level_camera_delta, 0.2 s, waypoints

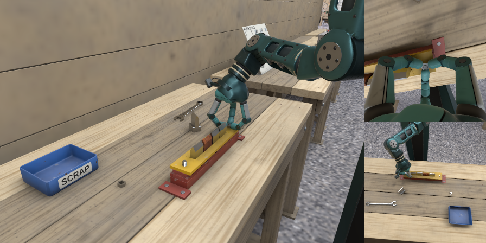R 144 342 747, 0 100 1, 98 0 21, 13, tips 0 -15 135, 13 8 135, -12 7 135. Base. Camera 389, 0 40 92, 100 -1 0

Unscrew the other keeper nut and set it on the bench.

R500500500499476500502t500498500i501501500m499500500 B499500500
